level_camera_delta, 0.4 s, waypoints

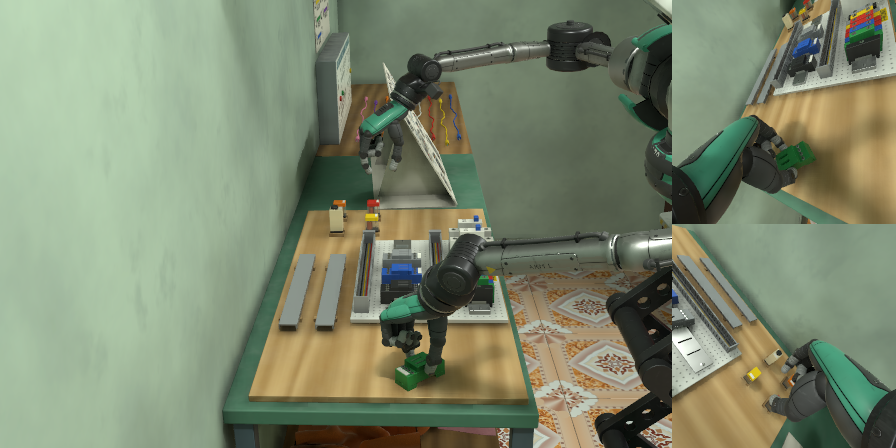R 70 513 1574, 0 100 -1, -96 -1 -27, 23, tips 15 20 124, 15 73 125, 6 43 75, -10 40 66, -22 39 60. L 94 620 989, 0 100 -1, 58 0 -82, 15, tips 15 -25 125, 15 -67 126, 6 -43 74, -10 -40 66, -21 -39 60. Base. Camera 664, -2 38 93, 100 5 0

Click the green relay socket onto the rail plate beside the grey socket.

R500500500500500500501t500500500i500500500m500500500r501500500l500500500 L500500500500500500485t502478494i503522492m500500497r500500497l501500497
